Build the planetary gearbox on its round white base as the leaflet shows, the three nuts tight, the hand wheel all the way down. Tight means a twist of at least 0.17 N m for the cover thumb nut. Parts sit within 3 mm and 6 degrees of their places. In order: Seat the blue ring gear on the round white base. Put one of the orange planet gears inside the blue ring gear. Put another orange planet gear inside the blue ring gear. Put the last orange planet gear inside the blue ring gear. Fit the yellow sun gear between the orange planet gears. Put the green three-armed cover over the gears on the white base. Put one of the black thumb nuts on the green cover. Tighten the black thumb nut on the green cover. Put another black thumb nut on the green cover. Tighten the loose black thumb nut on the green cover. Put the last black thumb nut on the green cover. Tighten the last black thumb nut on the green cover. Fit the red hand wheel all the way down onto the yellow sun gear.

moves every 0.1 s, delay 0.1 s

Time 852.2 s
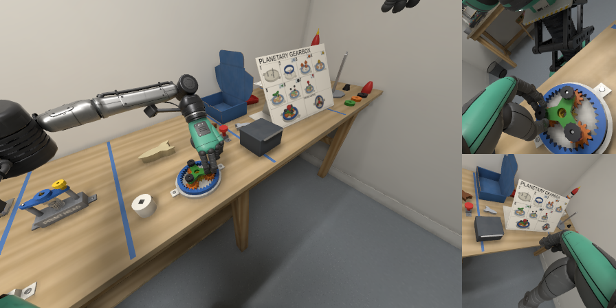C541 R556495314500600500509500600096t515488623i521606624m504606625r487607622l472604602e603497240 L474577330499600500446500584020t515470624i524436625m506434625r490458556l478458551e405524296

L500499499501446499500t500506500i500494500m500496500r500501502l500502502e459500468
L500498499501445499500m500496500r500501503l500501503
L500499499501446499500i500498500m500498500r500501507l501502506
L501498499501448499500l500500504e476498472
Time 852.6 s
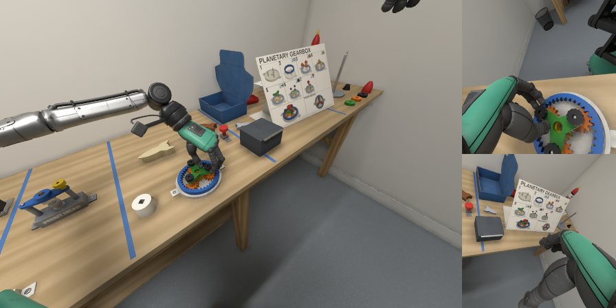C541 R556495314500600500509500600096t515488623i521606624m504606625r487607622l472604602e603497240 L474577330499600500403499523030t515475624i524430625m506430625r490459558l478459552e390524284

L501498499501451499500r500500504l500501502
L502498499501453499500m500501500r500500502l500500502
L501500499500454500500r500500502
L501500499500455500500r500500502
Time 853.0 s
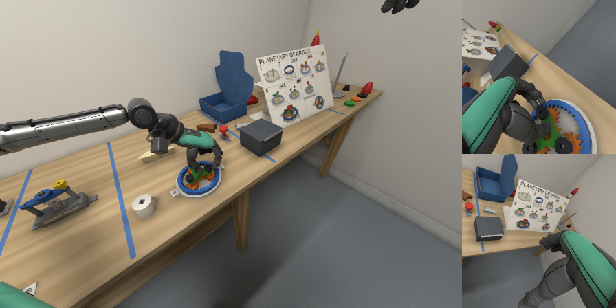C541 R556495314500600500509500600096t515488623i521606624m504606625r487607622l472604602e603497240 L474577330500600500412500453031t515476624i524431625m506430625r490460564l478460556e382524275

L501499500501454500500l501500501
L501498500501450500500r500500501
L501499501500447501500l500500501
L501500501500445501500l500501501
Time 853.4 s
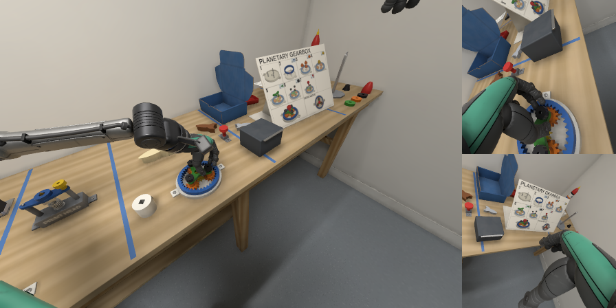C541 R556495314500600500509500600096t515488623i521606624m504606625r487607622l472604602e603497240 L474577330500600500462500408031t515476624i524431625m506430625r490460566l479460558e384522277

L501500501500445501500e543484537
L501499501500445501500e549484535
L500499501500445501500e550486530
L501499500500445502500e551486525
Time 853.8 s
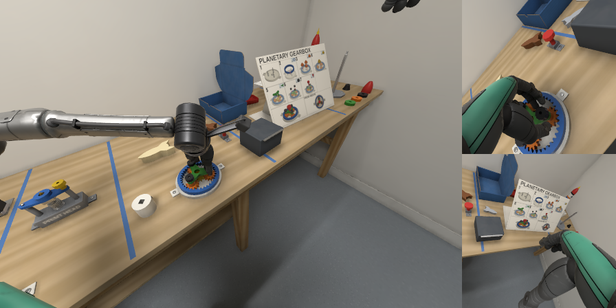C541 R556495314500600500509500600096t515488623i521606624m504606625r487607622l472604602e602497240 L475577330501600500539499408031t515476624i524431625m506430625r490460566l479461559e400516291

L500499500500445502500e549476517
Re501500498 L500500500499445501500e548471510
Re500503502 L500499500500450501500e540474504
L500499500500469501500
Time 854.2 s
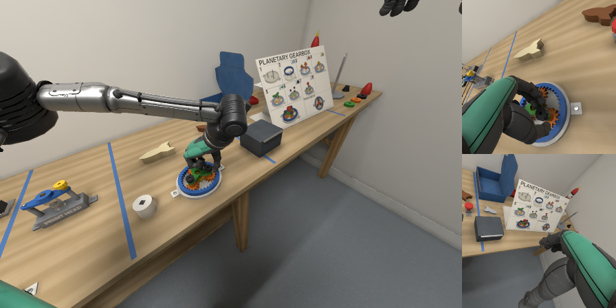C541 R556496314500600500509500600096t515488623i521606624m504606625r487607622l472604602e603497240 L475578331501600500593500464031t515476624i524431625m506430625r490460566l479461559e420508299

hold
hold
hold
Lt500497500i500503500m500504500
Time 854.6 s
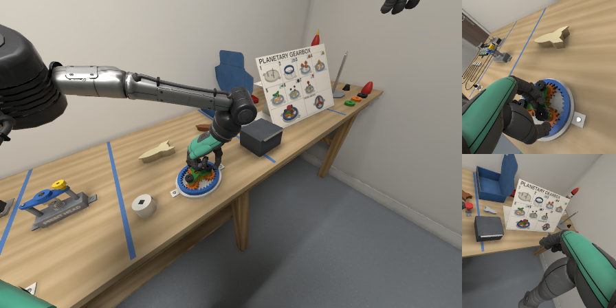C541 R556496314500600500509500600096t515488623i521606624m504606625r487607622l472604602e603498241 L475577330500600500600500490031t515476624i524431625m506430625r490460566l479461559e426505299

L500500500500502500500t500495500i500504500m500505500
L500500500500503500500i500504500m500506500
L500499500500505500500t500496500i500504500m500506500e498496498
L500499499500508500500t500496500i500504500m500501500e498494497
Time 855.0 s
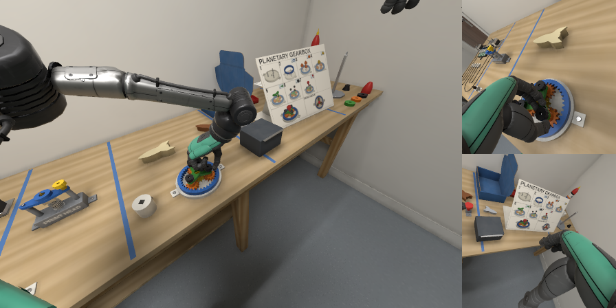C541 R556496314500600500509500600096t515488623i521606624m504606625r487607622l472604602e603498241 L475577330500600500599500488023t515472624i524434625m506435626r490460566l479461559e426505299

L500499499500512500500t500499500i500504500
L500500500499523500500t500491497i499503499m500506497r500500499
L500500500499535500500t501482494i498507497m499511495r500500497l501500497
L500500499500545499500t501481493i498507497m499511495e471496488
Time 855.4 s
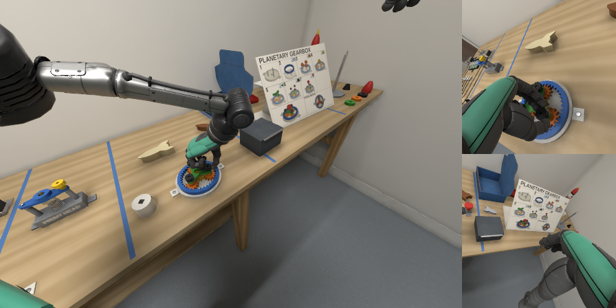C541 R556495314500600500509500600096t515488623i521606624m504606625r487607622l472604602e602498241 L475577330500600500595500468019t516471624i524437625m506436626r490460566l479461559e423502297

L499499498500550499500t500481494i499508498m499511496r500500497
L499499498500552500500t500479492i499509497m500512495r500500497l501499498e458502480
L500500499500553500500t499476491i499511496m500513495l501499498e450517478
L499499499500553500500t499475490r500500497l500500498
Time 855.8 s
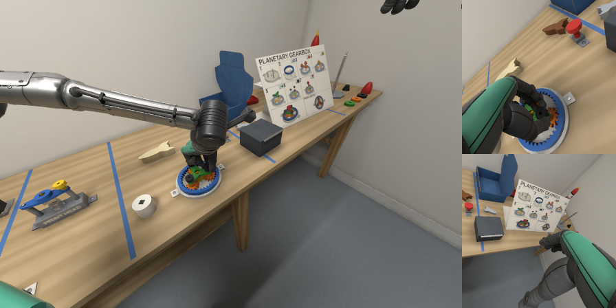C541 R556496314500600500509500600096t515488623i521606624m504606625r487607622l472604602e603498241 L475577330500600500552500414016t518469624i524438625m506437625r490460562l479461556e409503292

L499499498500553499500t498476490m500514494r500500497l500500498e448535470
L499500499500553499500l500500498
L498500499500552499500t498476491r500499497l500499498
L498500500500549499500
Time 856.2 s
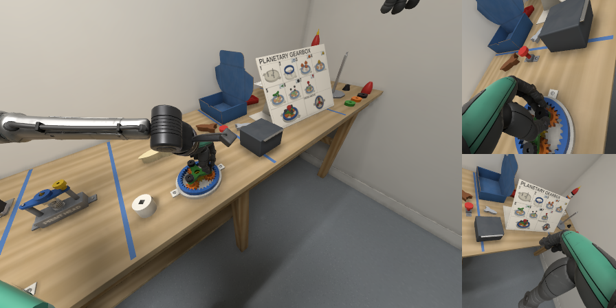C541 R556496314500600500509500600096t515488623i521606624m504606625r487607622l472604602e603498241 L475577330499600500477500403016t517468624i524439624m506437625r490460559l479460553e388515280

L498500500499546499500
L498500500499544499500r499499499l500499499
L498500501499543499500
L498500501499543500500e506507509
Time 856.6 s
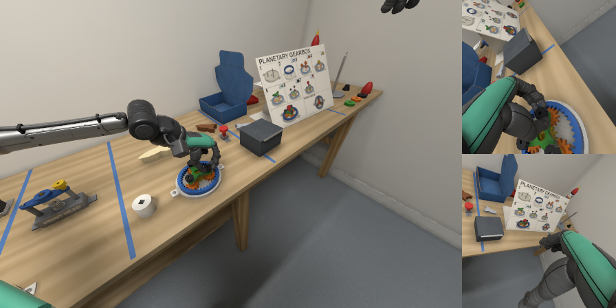C541 R556496314500600500509500600096t515488623i521606624m504606625r487607622l472604602e603498241 L474577330499600500420499440016t517468624i524439624m507436625r490459557l479459552e382521274

L498500501499546500500r500498499
L498501502498550500500
L499500502498553500500t498477491
L499500501499554499500
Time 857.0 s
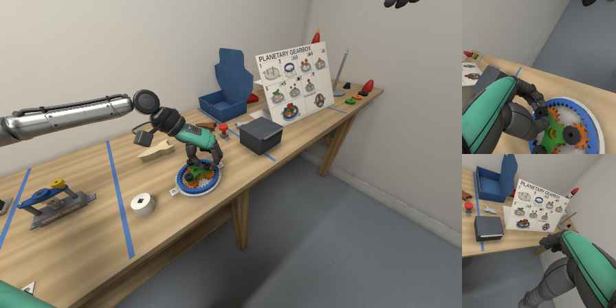C541 R556494314500600500509500600096t515488623i521606624m504606625r487607622l472604602e602497241 L474576329499600501400499504016t517468624i524438624m507436625r490457556l478459551e386521280

L499501502498553500500
L500500502498553501500e541499530
L500500501499553501500
L500500501499548500500e539498522
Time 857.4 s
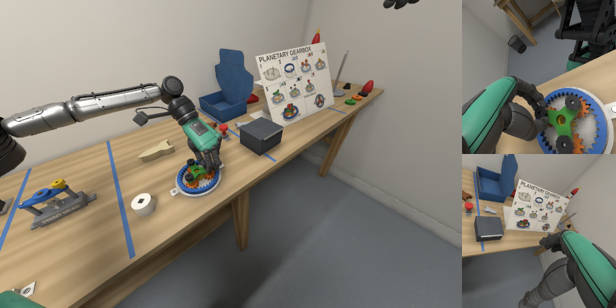C541 R556495314500600500509500600096t515488623i521606624m504606625r487607622l472604602e602498241 L474577330500600501432499573016t516468624i524438624m507436626r490457556l478459551e401523293

L500500501498530501500
hold
hold
hold
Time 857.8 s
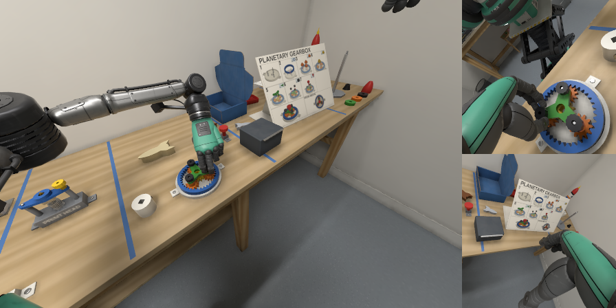C541 R556495314500600500509500600096t515488623i521606624m504606625r487607622l472604602e602498241 L474577330500600500471500596016t515468624i524439624m507436626r490457556l478459551e411522299

L500500500500497500500t499483494i498507498m499512495
L500500500500492500500t500495499i500502500m500504499
L500500500500480500500t500501500i500499500m500499500
L500500500500467500500i500499500m500499500e476500487
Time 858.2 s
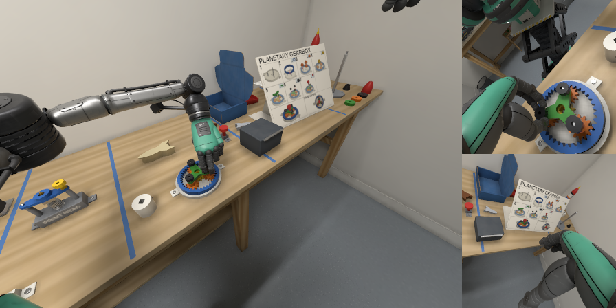C541 R556495314500600500509500600096t515488623i521606624m504606625r487607622l472604602e602498241 L474577330500600500467500594017t515468624i524438625m506435626r490457556l478459551e410523298

L500501500501456500500t501501500i500498500m500498500
L500500500501450500500t501502500i500498500m500498500
L500500499500447499500t500506500i500495500m500496500r500501502l500501501e461501470
L500499499500446499500t500506500i499494500m500497499r500502504l500501503
